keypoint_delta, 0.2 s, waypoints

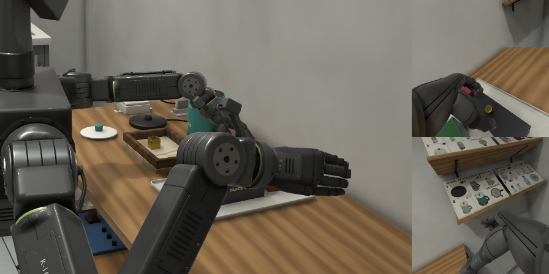R 172 376 939, 33 45 83, 94 -13 -31, 81, tips 13 -10 103, 18 89 104, 3 90 105, -11 90 102, -24 88 86. L 102 607 1572, 9 94 -33, -99 6 -10, 58, tips 13 -3 105, 20 -72 106, 5 -75 105, -8 -34 56, -18 -33 50. Base. Camera 724, 2 34 94, 100 -5 0

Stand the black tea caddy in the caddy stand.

R500500500500500500500500500 L501518497520499501479502497t500488500i500511500m500512500r500500501l501500501 B500500500
